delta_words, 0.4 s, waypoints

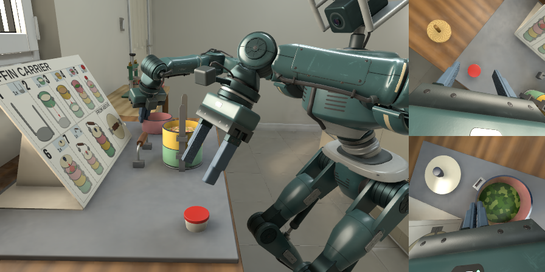R -204 285 941, -27 89 38, 83 1 56, 4. L -1 211 432, -44 87 -22, -45 0 89, 75. Base. Camera 349, 1 34 94, 100 -4 0

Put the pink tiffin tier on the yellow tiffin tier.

R right 46 up 120 near 51 ccw 26 close 4 B500500500
